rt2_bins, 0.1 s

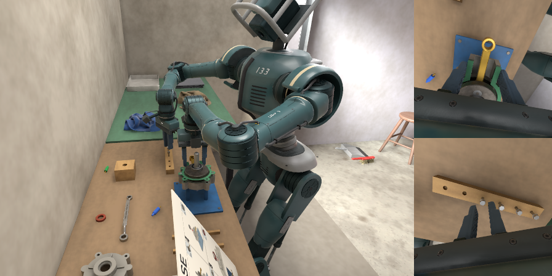R 379 -190 77, -1 0 -100, 30 -95 0, 20. L 339 24 109, 0 1 -100, -98 20 0, 56. Base. Camera 606 782 598, -34 -83 -44, -93 37 2

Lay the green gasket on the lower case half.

0 128 128 128 128 128 128 209 128 128 128 128 128 128 127 128 128 128
